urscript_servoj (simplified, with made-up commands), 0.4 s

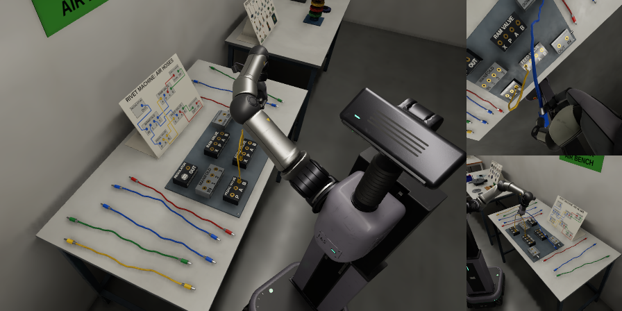R joints 144 54 -129 77 47 -115 15, 4 -518 328, 72 52 -46, -57 6 -82, 3, tips 15 28 90, 15 48 91, 6 38 52, -9 36 47. Torso joints 831. Base. Camera 606 153 1118, -40 -51 -76, -81 58 4
servoj([2.5207, 0.9453, -2.2434, 1.3457, 0.8204, -2.0125, 0.2661])
rq_move(246)
set_thumb([0.015, 0.028, 0.090])
set_index([0.015, 0.048, 0.091])
set_middle([0.006, 0.038, 0.052])
set_ring([-0.009, 0.036, 0.047])
set_torso([0.831])
set_base([0.000, 0.000, 0.0000])

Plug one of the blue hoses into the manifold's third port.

servoj([2.5287, 0.9447, -2.2470, 1.3496, 0.8468, -2.0132, 0.3194])
rq_move(255)
set_thumb([0.015, 0.038, 0.086])
set_index([0.018, 0.035, 0.083])
set_base([0.000, 0.000, -0.0001])
